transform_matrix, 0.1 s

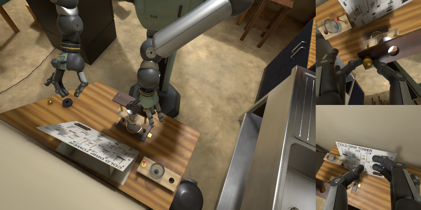R 591 -299 441, 67 0 -74, 1 -100 1, 19, tips 0 -20 144, 23 18 146, 0 18 146, -23 102 129. L 554 -22 329, 1 0 -100, -72 -70 0, 23, tips 0 20 145, 23 -78 145, 0 -21 147, -23 -80 145. Base. Camera 900 13 1039, -46 2 -89, -13 99 9
right matrix: 0.740 0.012 0.672 0.591 0.013 -1.000 0.003 -0.299 0.672 0.007 -0.740 0.441; gripper: 0.019; thumb: 0.000 -0.020 0.144; index: 0.023 0.018 0.146; middle: 0.000 0.018 0.146; ring: -0.023 0.102 0.129
left matrix: 0.699 -0.715 0.011 0.554 -0.715 -0.699 -0.004 -0.022 0.010 -0.005 -1.000 0.329; gripper: 0.023; thumb: 0.000 0.020 0.145; index: 0.023 -0.078 0.145; middle: 0.000 -0.021 0.147; ring: -0.023 -0.080 0.145
base: 0.000 0.000 0.000

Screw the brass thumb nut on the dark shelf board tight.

right matrix: 0.740 0.012 0.672 0.591 0.014 -1.000 0.003 -0.298 0.672 0.007 -0.741 0.441; gripper: 0.020
left matrix: 0.942 -0.337 0.004 0.554 -0.337 -0.942 -0.004 -0.022 0.005 0.002 -1.000 0.328; gripper: 0.030; thumb: 0.000 0.026 0.145; index: 0.023 -0.086 0.141; middle: 0.000 -0.024 0.146; ring: -0.023 -0.087 0.141
base: 0.000 0.000 0.001
